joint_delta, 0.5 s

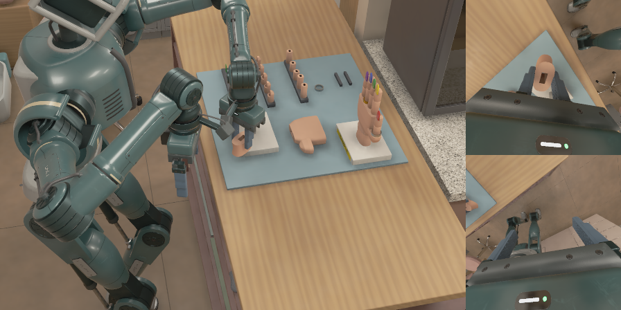R joints 127 64 -90 110 -62 115 -128, 353 -298 1218, 0 0 -100, 0 -100 0, 110. L joints 103 19 -102 99 101 -80 -44, 424 23 1005, 1 0 -100, -85 53 -1, 32. Torso joints 423. Base. Camera 574 -1240 2215, -10 70 -70, 99 13 0

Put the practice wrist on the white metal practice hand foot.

R519499479499505494496500 L571593516528565446653468 B500500500
